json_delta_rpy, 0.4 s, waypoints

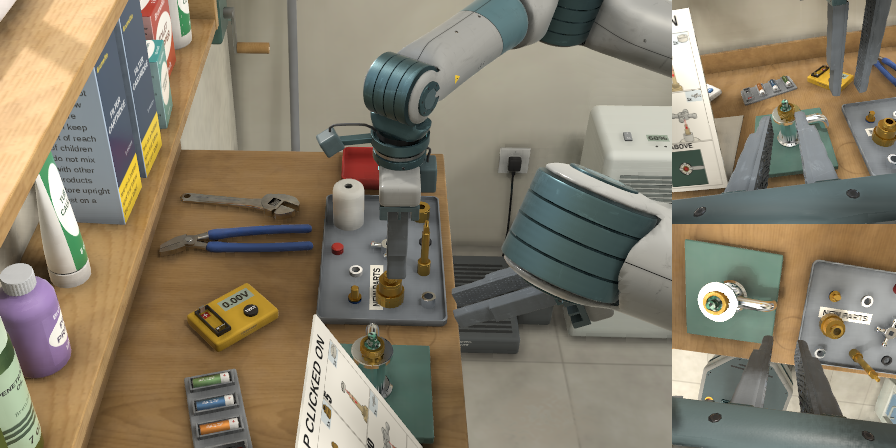R 662 -39 996, -1 -1 -100, 16 -99 0, 26. L 566 44 1010, 90 14 -42, 16 -99 0, 26. Base. Camera 554 853 1775, 16 -76 -62, -98 -20 -1

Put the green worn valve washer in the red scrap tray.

{"right": {"position": {"x": 14.7, "y": 101.5, "z": -13.5}, "rotation": {"roll": 0.3, "pitch": -0.4, "yaw": 0.0}}, "left": {"position": {"x": 0.0, "y": 0.8, "z": -0.1}}, "base": {"forward": 0.0, "left": 0.2, "turn_left": 0.0}}
